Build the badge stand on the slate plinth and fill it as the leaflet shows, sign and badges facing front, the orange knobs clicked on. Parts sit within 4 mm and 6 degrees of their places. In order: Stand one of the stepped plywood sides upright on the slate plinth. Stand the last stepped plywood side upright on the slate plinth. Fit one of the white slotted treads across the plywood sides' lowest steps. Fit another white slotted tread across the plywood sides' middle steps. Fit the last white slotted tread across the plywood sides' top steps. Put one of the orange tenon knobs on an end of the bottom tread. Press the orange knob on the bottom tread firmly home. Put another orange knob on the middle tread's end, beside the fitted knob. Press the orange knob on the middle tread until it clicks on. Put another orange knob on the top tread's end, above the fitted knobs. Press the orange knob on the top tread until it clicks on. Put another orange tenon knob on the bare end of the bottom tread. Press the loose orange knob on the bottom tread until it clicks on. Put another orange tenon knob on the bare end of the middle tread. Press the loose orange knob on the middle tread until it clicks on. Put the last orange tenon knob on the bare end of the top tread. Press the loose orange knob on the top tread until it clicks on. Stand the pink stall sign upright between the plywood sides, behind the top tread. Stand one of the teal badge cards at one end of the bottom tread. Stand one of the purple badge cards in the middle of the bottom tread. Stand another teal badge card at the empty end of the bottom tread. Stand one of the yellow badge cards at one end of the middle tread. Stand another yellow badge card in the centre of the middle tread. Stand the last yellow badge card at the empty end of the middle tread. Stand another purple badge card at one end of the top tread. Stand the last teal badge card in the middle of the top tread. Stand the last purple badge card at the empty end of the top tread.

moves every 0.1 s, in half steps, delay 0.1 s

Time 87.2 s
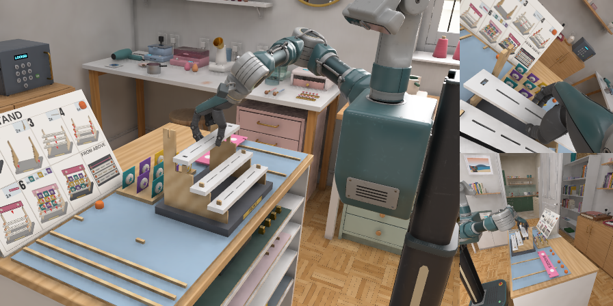C523 R492611517503600502411502546038t515521624i524574625m506574625r490543556l478542551e558557574

hold
hold
hold
R500500498502498500500
R498502498
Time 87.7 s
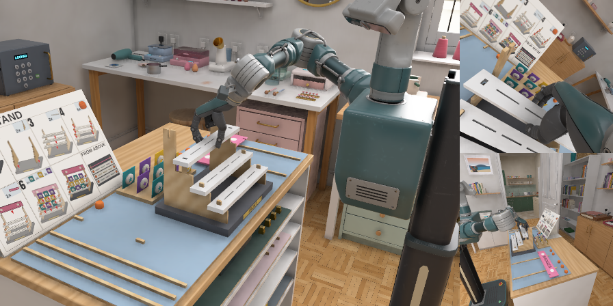C523 R492611516502600502411501546038t515521624i524574625m506574625r490543556l478542551e558557574

R497504497
R497504497
R498504498
R498506498
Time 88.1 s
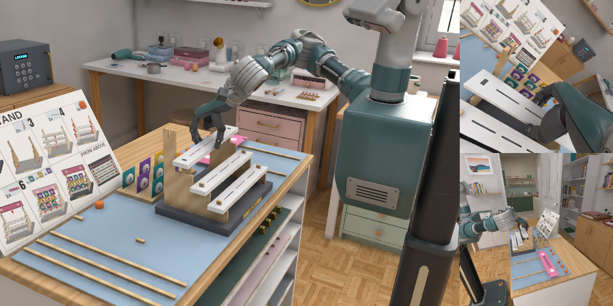C523 R491612516502600502411501545038t515521624i524574625m506574625r490543556l478542551e557558574

R503506497
R505506497
R502506498
R498506498
